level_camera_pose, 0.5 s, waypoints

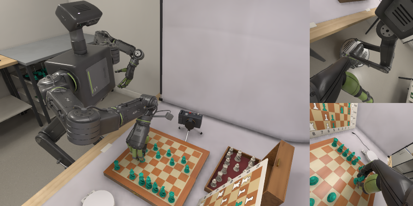R -63 625 562, 1 100 0, -41 0 -91, 8, tips 15 36 125, 24 60 125, 6 58 125, -10 42 60, -21 41 54. L -266 598 1235, -87 48 10, -24 -60 76, 96, tips 15 12 123, 21 -106 124, 4 -106 125, -13 -107 122, -28 -104 102. Base. Camera 1453, -1 55 84, 100 1 0
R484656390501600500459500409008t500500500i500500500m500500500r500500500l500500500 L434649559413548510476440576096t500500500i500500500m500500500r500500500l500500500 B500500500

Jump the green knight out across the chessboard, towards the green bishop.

R484662391501600500459500409000t500505499i500496499m500497499
